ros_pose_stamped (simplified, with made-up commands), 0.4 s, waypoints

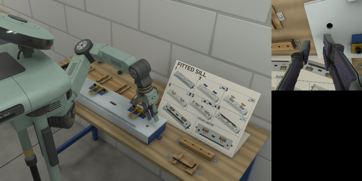R 566 -214 119, 15 -22 -96, 8 98 -21, 25. Base. Camera -156 -898 976, 54 60 -59, 75 -67 1
pose: {position: {x: 0.5665, y: -0.2139, z: 0.1192}, orientation: {x: 0.033, y: 0.990, z: -0.106, w: 0.081}}
gripper: {position: 0.0247}
base: {forward: 0.0000, left: 0.0000, turn_left: 0.000}

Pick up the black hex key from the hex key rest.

pose: {position: {x: 0.5428, y: -0.2732, z: 0.1199}, orientation: {x: -0.358, y: 0.905, z: -0.224, w: 0.054}}
base: {forward: -0.0001, left: 0.0001, turn_left: 0.000}
